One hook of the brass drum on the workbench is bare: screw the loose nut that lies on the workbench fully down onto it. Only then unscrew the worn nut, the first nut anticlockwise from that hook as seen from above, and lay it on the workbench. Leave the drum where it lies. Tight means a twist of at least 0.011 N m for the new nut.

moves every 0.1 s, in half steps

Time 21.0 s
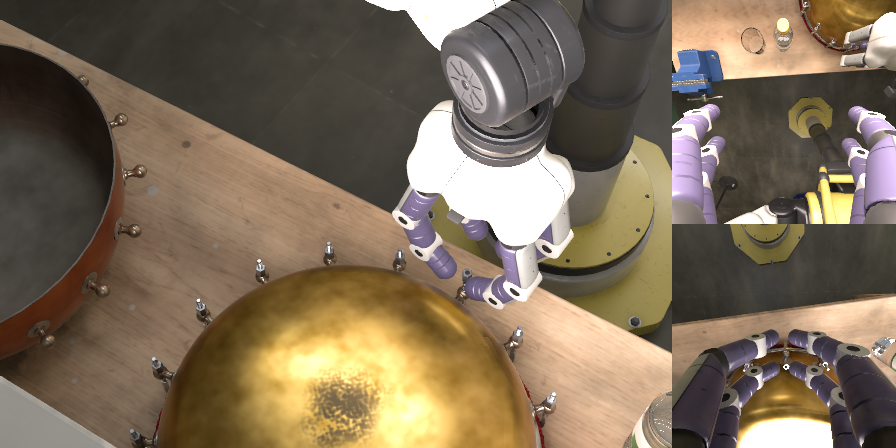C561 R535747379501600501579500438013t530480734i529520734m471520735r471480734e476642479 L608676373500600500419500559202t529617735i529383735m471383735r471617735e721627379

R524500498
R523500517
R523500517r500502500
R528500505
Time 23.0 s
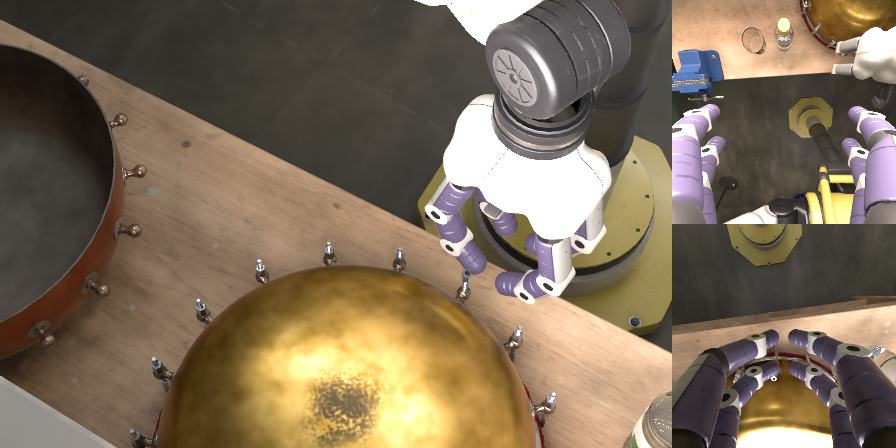C561 R543748381500600500579500438013t530480734i529520734m471520735r471480735e480640478 L608676372500600500419500558202t529617735i529383735m471383735r471617735e721627379

R473500530e473484527
R438500549r500501500e441484549
R452500520499500499500r500499500
R491500477
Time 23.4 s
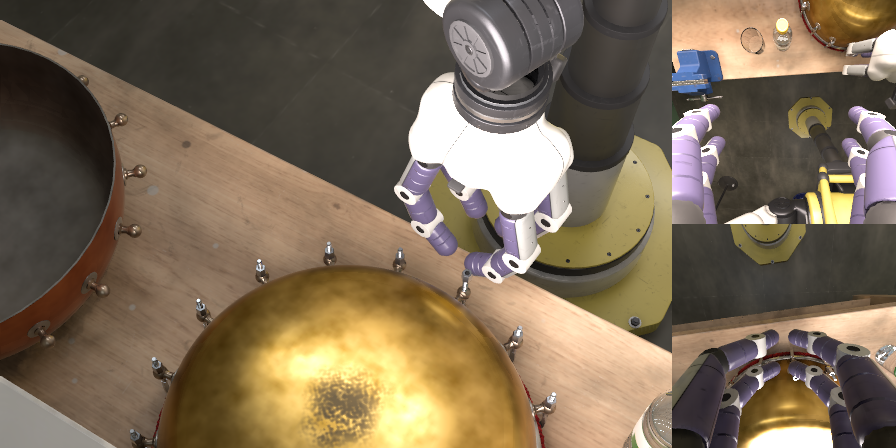C561 R535748386500600499579499438013t530480734i529520734m471520734r471481734e473637484 L608676373500600500419500559202t529617735i529383735m471383735r471617735e721627379

R501500459
R487500462
R490502482
R506500494e511496494
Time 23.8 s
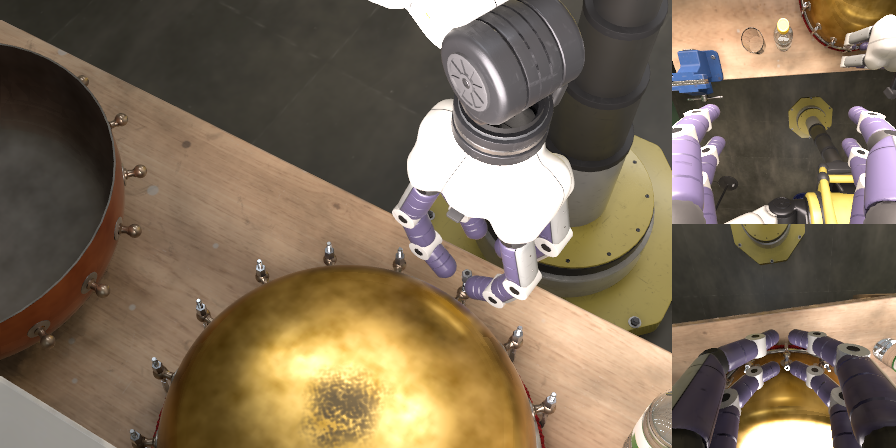C561 R535748380501600500579500438013t530480734i529520734m471521735r471480734e476642479 L608676373500600500419500559202t529617735i529383735m471383735r471617735e721627379

R513500498e511492500
Re506496500
R500500500
hold
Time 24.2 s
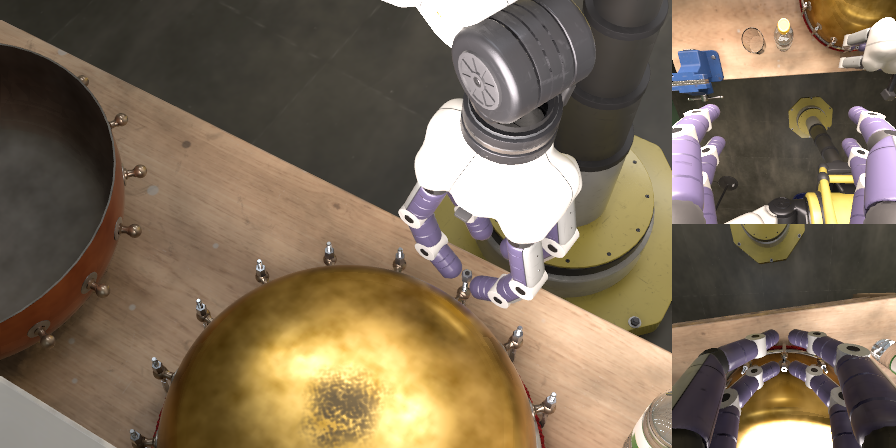C561 R536748380500600500579500438013t530480734i529520734m471520735r471480734e477641479 L608676372500600500419500558202t529617735i529383735m471383735r471617735e721627379

hold
hold
R503500491
R506500486
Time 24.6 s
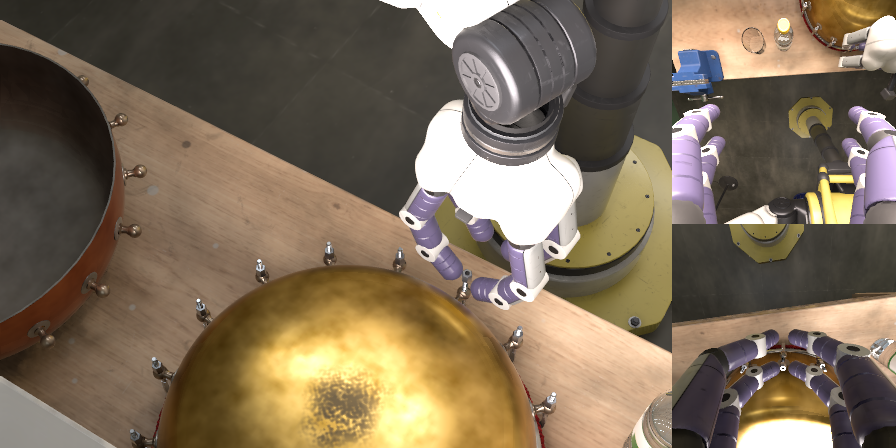C561 R536748379500600500579500438013t530480734i529520734m471520735r471480734e477641479 L608676373500600500419500558202t529617735i529383735m471383735r471617735e721627379

R511500500
R517500517
R524500518r500503500e507488504
R530500507e517492497
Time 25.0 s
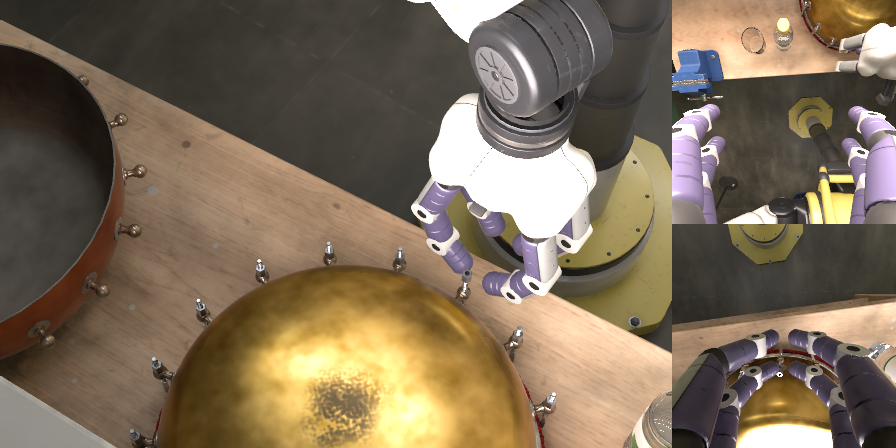C561 R540748381500600499579500438013t530480734i529520734m471520735r471478735e478640479 L608676373500600500419500559202t529617735i529383735m471383735r471617735e721627379

R528502500r500504499e517498491
R516502504r500504499e506498497
R472500529e471490524
R437500547r500499500e441488546
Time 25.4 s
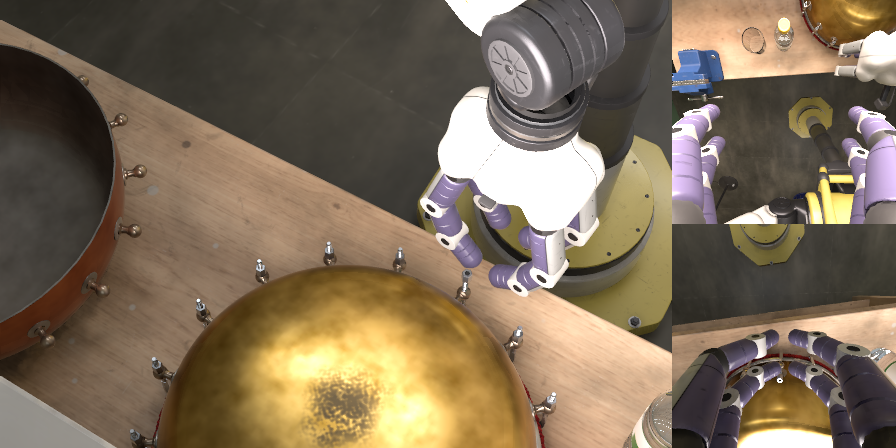C561 R539748384499600500579501438013t530481734i529520734m471520735r471482734e479638480 L609676372500600500419500558202t529617735i529383735m471383735r471617735e721627379

R454498519e461498526
R490498479e501512490
R501500459e521518473
R487502462e515516479
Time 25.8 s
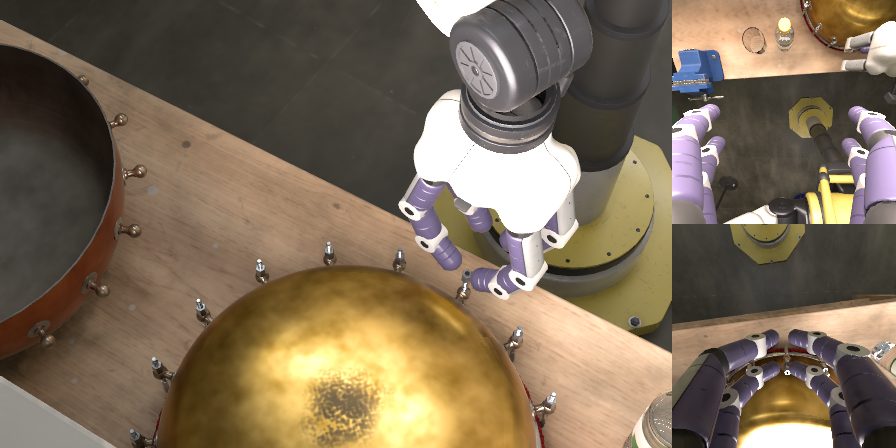C561 R535748381500600500579500439013t530480734i529520734m471521735r471480734e475639481 L609676372500600500419500558202t529617735i529383735m471383735r471617735e721627379

R493502473e515512481
R513500481e518506484
R524500498e513496496
R523500517e506488506
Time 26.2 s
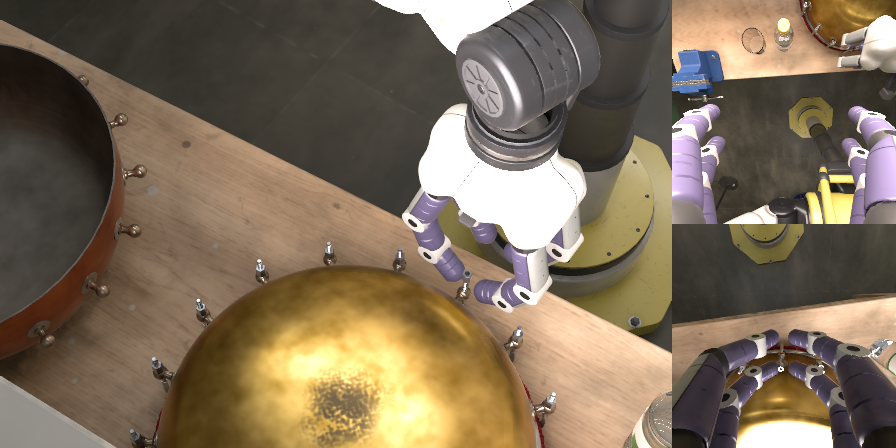C561 R537748379500600500579500438013t530480734i529520734m471520735r471478735e478641478 L608676372500600500419500559202t529617735i529383735m471383735r471617735e720627379

R524500515e507488504
R530498504r500503499e513494496
R530500498e514500491
R516502504r500504499e504498499
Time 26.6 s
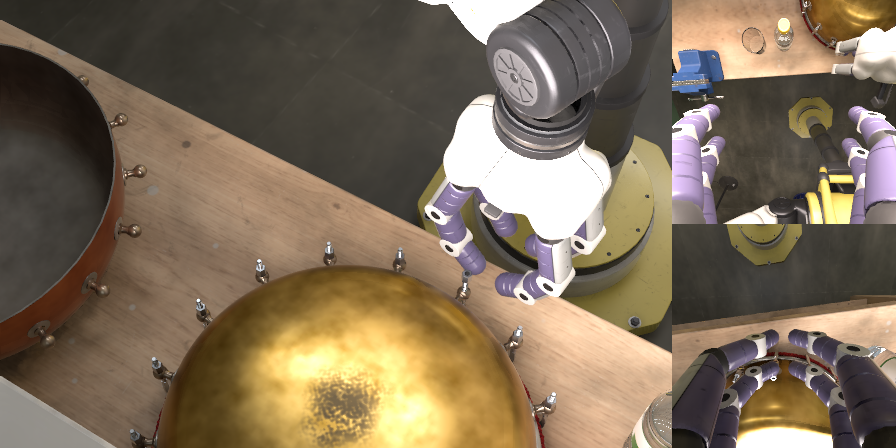C561 R543748380499600500579500438013t530480734i529520734m471520735r471480734e480639478 L608676372500600500419500558202t529617735i529383735m471383735r471617735e721627379

R473502530e469492526
R438500549r500501500e440488547
R452498520r500499500e461498526
R491498477e503512489
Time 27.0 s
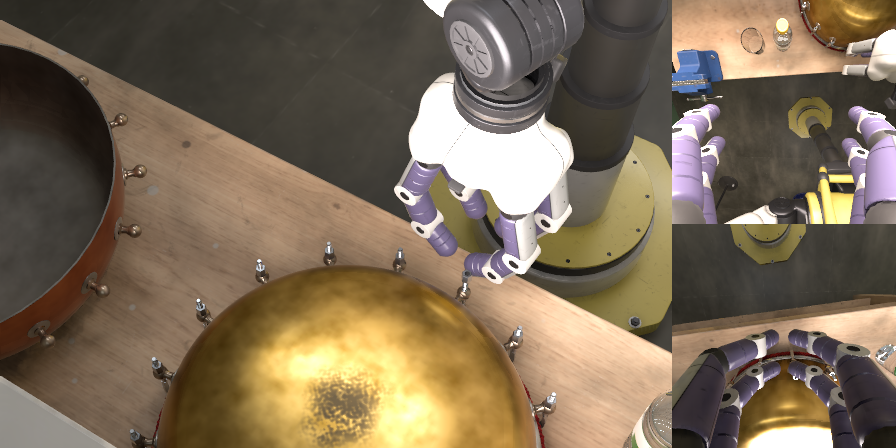C561 R535748386500600499579499438013t530480734i529520734m471520734r471481734e473637484 L608676373500600500419500559202t529617735i529383735m471383735r471617735e721627379

R501502459e519520472
R488502461e515516479
R493500473e515512481
R513500481e517506486
